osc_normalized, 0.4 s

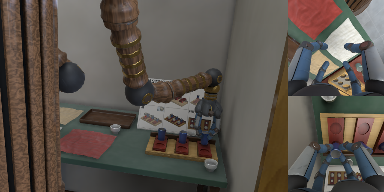R 663 -474 87, 0 0 -100, 56 83 0, 31, tips 0 -26 179, 26 0 179, 0 25 179, -27 0 179. L 449 301 199, 0 -1 -100, -98 -18 0, 79, tips 0 50 179, 49 0 179, 0 -49 179, -49 0 179. Base. Camera -587 -576 617, 91 31 -28, 34 -94 6

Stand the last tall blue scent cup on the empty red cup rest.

[0.001, 0.002, -0.045, 0.000, 0.000, 0.000, 0.83, 0.000, 0.000, 0.000, 0.000, 0.000, 0.000, 0.000, 0.000, 0.000, 0.000, 0.000, 0.000, 0.000, 0.000, 0.000, 0.000, 0.000, 0.000, 0.19, 0.000, 0.000, 0.000, 0.000, 0.000, 0.000, 0.000, 0.000, 0.000, 0.000, 0.000, 0.000, 0.000, 0.000, 0.000]
